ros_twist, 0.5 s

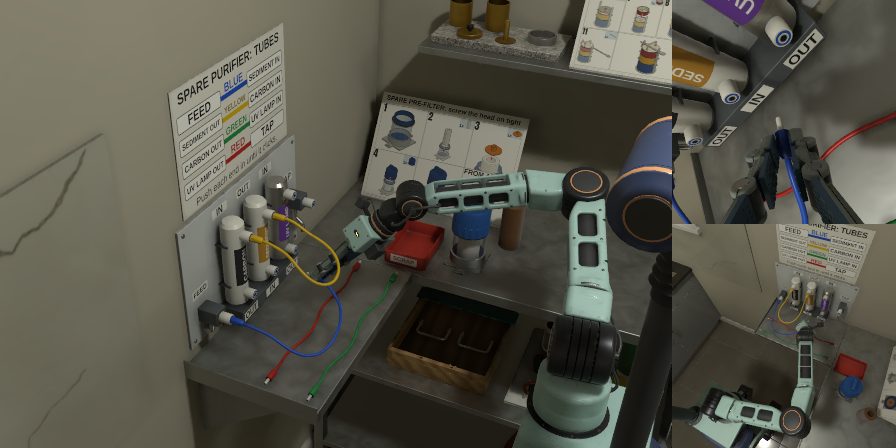R 620 -164 108, 65 24 -73, -26 -83 -50, 14. Base. Camera -30 1148 1189, 36 -76 -54, -90 -43 0

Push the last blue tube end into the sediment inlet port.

twist: {linear: {x: 0.075, y: 0.043, z: 0.017}, angular: {x: 0.30, y: -0.05, z: 0.48}}
gripper: {position: 0.007}
cmd_vel: {linear: {x: 0.000, y: 0.000}, angular: {z: 0.000}}
